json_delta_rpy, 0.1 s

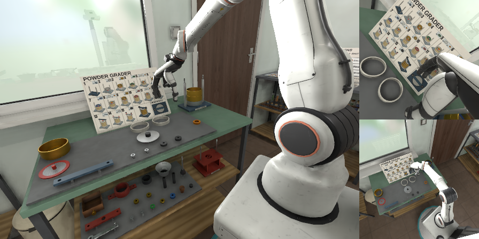R 690 -146 138, 0 -1 -100, 100 8 0, 104, tips 21 4 177, 34 129 178, 9 130 178, -14 57 94, -30 56 85. Base. Camera 56 403 392, 63 -64 -43, -73 -68 -6

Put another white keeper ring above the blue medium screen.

{"arm": {"position": {"x": -0.7, "y": 12.8, "z": -14.2}}}
